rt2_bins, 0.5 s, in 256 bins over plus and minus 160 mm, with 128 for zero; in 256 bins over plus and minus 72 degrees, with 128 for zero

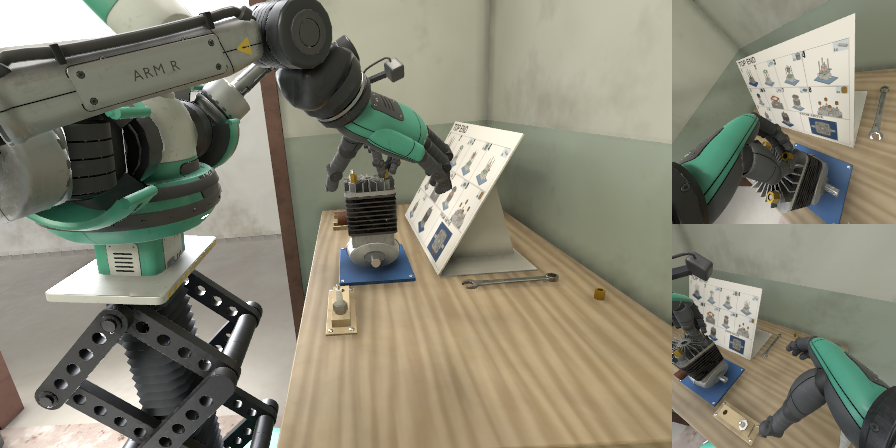R 420 -206 251, -8 57 -82, 99 15 0, 96, tips 15 -17 120, 21 111 121, 4 111 122, -13 112 119, -28 109 99. L 452 64 216, 0 0 -100, -65 -76 0, 11, tips 15 -33 124, 23 -59 125, 6 -59 125, -10 -40 66, -21 -39 59. Base. Camera 374 -680 347, -4 95 -30, 100 1 -9

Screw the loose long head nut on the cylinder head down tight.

0 128 128 128 128 128 128 0 128 128 128 128 128 128 128 128 128 128 128 128 128 128 128 128 127 127 128 128 31 255 131 102 116 126 141 122 127 142 121 128 128 123 129 127 124 128 128 128
